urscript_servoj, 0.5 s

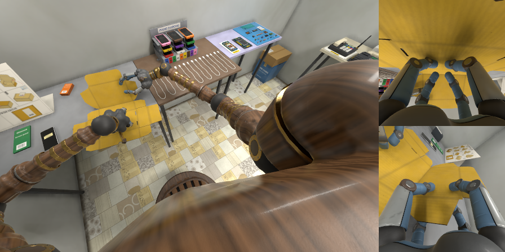R joints 28 48 -61 69 110 -56 10, 830 63 904, 16 96 -24, 99 -14 10, 55, tips 0 -37 179, 38 0 179, 0 37 179, -37 0 179. L joints 58 65 -107 132 22 -85 31, 639 156 850, 65 -2 -76, -52 72 -46, 29, tips 0 24 178, 25 -2 179, 0 -25 179, -25 0 179. Torso joints 270. Base. Head -26 61. Camera 91 -29 1497, 44 -22 -87, -44 -90 0
servoj([0.4890, 0.8429, -1.0696, 1.2024, 1.9273, -0.9855, 0.1827]) # right
rq_move(184) # right
set_thumb([0.000, -0.037, 0.179]) # right
set_index([0.038, 0.000, 0.179]) # right
set_middle([0.000, 0.037, 0.179]) # right
set_ring([-0.037, 0.000, 0.179]) # right
servoj([1.0037, 1.1362, -1.8636, 2.3119, 0.3784, -1.4768, 0.5373]) # left
rq_move(217) # left
set_thumb([0.000, 0.024, 0.178]) # left
set_index([0.025, -0.002, 0.179]) # left
set_middle([0.000, -0.025, 0.179]) # left
set_ring([-0.025, 0.000, 0.179]) # left
set_torso([0.270])
set_base([0.000, 0.000, 0.0000])
set_head([-0.4600, 1.0620])

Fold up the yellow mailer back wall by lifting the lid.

servoj([0.4762, 0.8402, -1.0559, 1.1964, 1.9210, -0.9996, 0.0908]) # right
rq_move(211) # right
set_thumb([0.000, -0.025, 0.179]) # right
set_index([0.024, 0.000, 0.179]) # right
set_middle([0.000, 0.024, 0.178]) # right
set_ring([-0.024, 0.000, 0.179]) # right
servoj([1.0014, 1.1263, -1.8836, 2.2882, 0.3562, -1.4617, 0.5399]) # left
rq_move(191) # left
set_thumb([0.000, 0.043, 0.185]) # left
set_index([0.052, 0.007, 0.186]) # left
set_torso([0.269])
set_base([0.000, 0.000, 0.0001])
